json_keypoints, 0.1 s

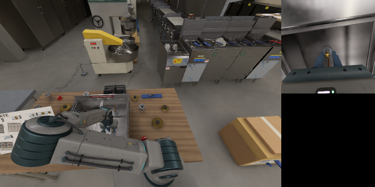R 393 195 104, -1 1 -100, 36 93 1, 28. Base. Head -21 46. Camera -2 121 854, 64 -25 -72, -36 -93 0
{"arm": {"points": [394.0, 194.2, 224.1, 384.8, 172.9, 104.0, 401.9, 217.5, 104.2]}, "base": [0.0, 0.0, 0.000], "head": [-0.372, 0.809]}

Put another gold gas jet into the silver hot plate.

{"arm": {"points": [394.1, 194.5, 232.0, 385.2, 173.0, 111.8, 401.6, 217.9, 112.1]}}
